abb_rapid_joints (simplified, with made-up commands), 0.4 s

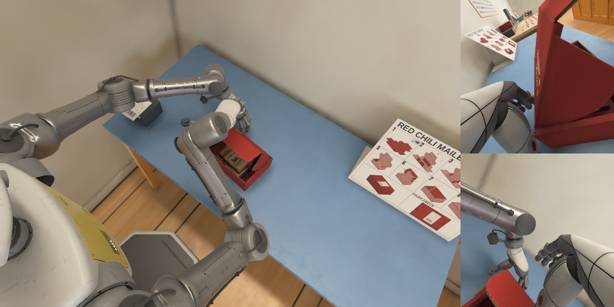R joints 47 14 -46 115 11 -94 48, 625 50 1064, 23 8 -97, 91 33 25, 90, tips 10 -2 134, 25 105 136, 7 104 136, -12 105 131. L joints 54 31 -47 71 83 -67 -35, 714 108 866, -12 0 -99, -31 95 4, 104, tips 9 10 133, 25 -113 135, 6 -113 135, -11 -113 132. Torso joints 781. Base. Camera 246 -297 1828, 34 29 -89, 70 -71 3
T_ROB_R: MoveAbsJ [47.0,14.0,-45.8,115.5,10.5,-93.7,48.1], v10, fine, tool0;
T_ROB_R: g_MoveTo 90.3;
T_ROB_R: Set_thumb [9.9,-2.2,134.2];
T_ROB_R: Set_index [25.1,104.6,135.8];
T_ROB_R: Set_middle [6.7,104.0,135.6];
T_ROB_R: Set_ring [-11.6,104.7,131.3];
T_ROB_L: MoveAbsJ [54.1,30.8,-47.3,70.6,83.3,-66.6,-34.7], v10, fine, tool0;
T_ROB_L: g_MoveTo 103.7;
T_ROB_L: Set_thumb [8.8,9.9,133.0];
T_ROB_L: Set_index [24.9,-112.6,134.8];
T_ROB_L: Set_middle [6.2,-112.9,135.3];
T_ROB_L: Set_ring [-11.2,-112.7,131.7];
Set_torso [780.7];
Set_base [0.0,0.0,0.0];

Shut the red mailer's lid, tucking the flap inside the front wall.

T_ROB_R: MoveAbsJ [47.0,13.9,-45.8,115.7,10.5,-93.9,48.1], v10, fine, tool0;
T_ROB_R: g_MoveTo 90.2;
T_ROB_R: Set_thumb [10.4,-2.1,134.3];
T_ROB_R: Set_index [25.0,104.5,135.8];
T_ROB_R: Set_middle [6.6,104.2,135.6];
T_ROB_R: Set_ring [-11.5,104.9,131.2];
T_ROB_L: MoveAbsJ [54.0,31.0,-47.4,71.2,83.2,-66.7,-34.3], v10, fine, tool0;
T_ROB_L: Set_thumb [8.3,9.9,132.9];
T_ROB_L: Set_index [24.8,-112.2,135.5];
T_ROB_L: Set_middle [6.1,-113.1,135.3];
T_ROB_L: Set_ring [-11.2,-112.9,131.6];
